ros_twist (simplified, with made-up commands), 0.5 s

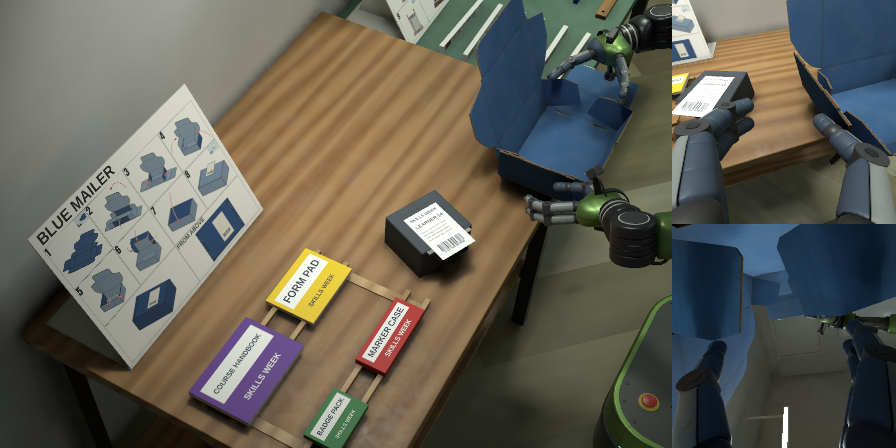R 516 -76 109, 0 99 -11, -100 1 8, 126, tips 0 -75 145, 12 74 146, -12 74 147. L 459 263 125, 89 -19 -42, -27 -95 -15, 66, tips 0 42 146, 12 -41 147, -12 -41 147. Base. Camera 159 1466 1444, 34 -55 -76, -85 -53 0

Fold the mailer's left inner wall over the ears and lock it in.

right_twist: {linear: {x: 0.001, y: -0.003, z: -0.012}, angular: {x: 0.00, y: 0.01, z: -0.03}}
right_gripper: {position: 0.126}
right_thumb: {thumb_x: 0.000, thumb_y: 0.001, thumb_z: 0.002}
right_index: {index_x: 0.000, index_y: 0.000, index_z: 0.000}
right_middle: {middle_x: 0.000, middle_y: 0.000, middle_z: 0.000}
left_twist: {linear: {x: 0.000, y: 0.000, z: 0.000}, angular: {x: 0.00, y: 0.00, z: 0.00}}
left_gripper: {position: 0.066}
left_thumb: {thumb_x: 0.000, thumb_y: 0.000, thumb_z: 0.000}
left_index: {index_x: 0.000, index_y: 0.000, index_z: 0.000}
left_middle: {middle_x: 0.000, middle_y: 0.000, middle_z: 0.000}
cmd_vel: {linear: {x: 0.000, y: 0.000}, angular: {z: 0.000}}
